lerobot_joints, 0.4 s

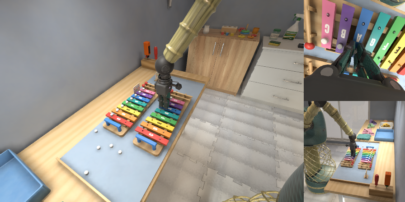R joints 132 16 17 111 -46 -33 34, 694 -189 71, 0 0 -100, -13 99 0, 9. Torso joints 592. Base. Camera 371 293 581, 50 -58 -64, -78 -62 -5
{"j1.pos": 132.3, "j2.pos": 15.9, "j3.pos": 16.9, "j4.pos": 110.6, "j5.pos": -46.2, "j6.pos": -33.2, "j7.pos": 33.9, "grip.pos": 8, "t1.pos": 592.1, "forward.pos": 0.0, "left.pos": 0.0, "turn_left.pos": 0.0}

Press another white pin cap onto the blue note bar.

{"j1.pos": 132.2, "j2.pos": 15.8, "j3.pos": 16.8, "j4.pos": 110.5, "j5.pos": -46.1, "j6.pos": -33.1, "j7.pos": 33.9, "grip.pos": 21, "t1.pos": 592.4, "forward.pos": 0.0, "left.pos": 0.0, "turn_left.pos": 0.0}
